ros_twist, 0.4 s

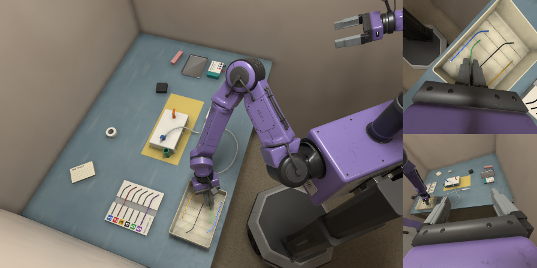R 419 -121 1236, 48 76 -44, 82 -57 -11, 94. L 140 468 850, -47 5 -88, 11 99 0, 9. Base. Camera -131 550 1894, 47 -13 -87, -35 -94 -5

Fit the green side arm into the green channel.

right_twist: {linear: {x: 0.000, y: 0.000, z: 0.000}, angular: {x: 0.00, y: 0.00, z: 0.00}}
right_gripper: {position: 0.094}
left_twist: {linear: {x: 0.000, y: -0.001, z: -0.008}, angular: {x: 0.00, y: 0.00, z: 0.00}}
left_gripper: {position: 0.010}
cmd_vel: {linear: {x: 0.000, y: 0.000}, angular: {z: 0.000}}
